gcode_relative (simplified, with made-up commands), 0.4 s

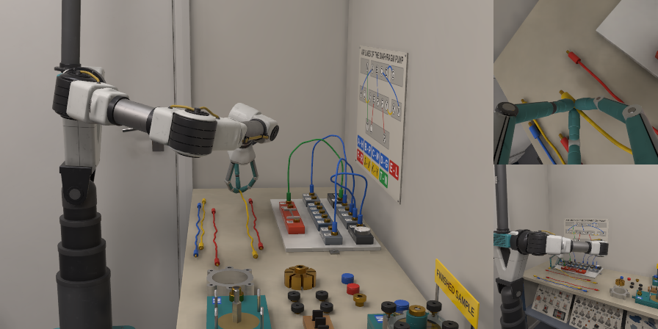R 486 49 73, -1 55 -83, 17 -82 -54, 2, tips 0 -9 198, 6 2 200, -7 2 200. Base. Camera 350 -1933 583, 8 97 -21, 100 -8 0

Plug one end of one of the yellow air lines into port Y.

G91 G1 X30.9 Y-56.3 Z35.7 A-22.4 B-10.1 C8.3 S0.0
